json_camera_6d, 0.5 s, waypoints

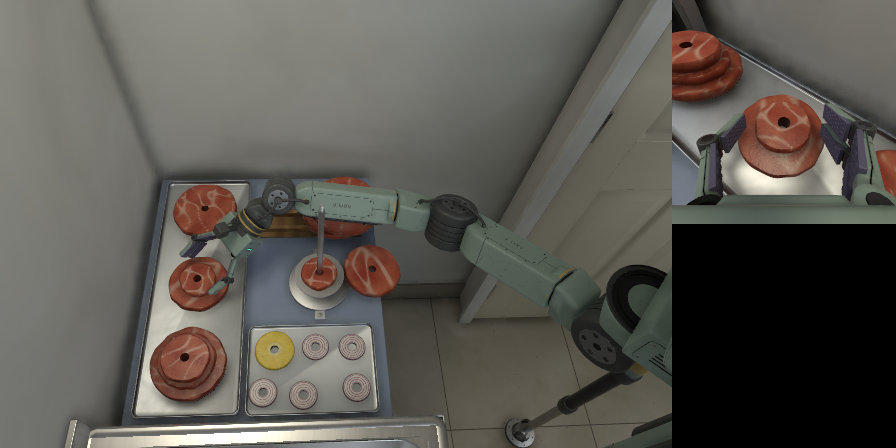R -293 103 1146, -71 67 22, -59 -74 32, 93. Base. Camera 1089, 4 -54 -84
{"arm": {"position": [-0.293, 0.103, 1.146], "rotation": [-0.371, -0.097, -0.923, -0.595, -0.739, 0.317], "gripper": 0.093}, "base": [0.000, 0.000, 0.000]}

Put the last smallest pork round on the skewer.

{"arm": {"position": [-0.303, 0.118, 1.155], "rotation": [-0.371, -0.098, -0.923, -0.594, -0.739, 0.317], "gripper": 0.093}, "base": [0.000, 0.000, 0.000]}
